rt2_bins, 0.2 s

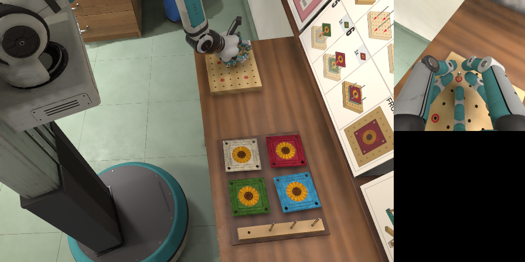R 679 177 879, 73 18 -66, -37 -71 -60, 34, tips 0 -20 146, 19 -6 147, 10 14 147, -23 31 147, -18 -6 147. Camera 242 -611 1755, 14 51 -85, 93 -37 -6

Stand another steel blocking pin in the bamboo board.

0 128 128 128 128 128 128 197 128 128 128 128 128 128 129 129 128 128 128 128 128 128 128
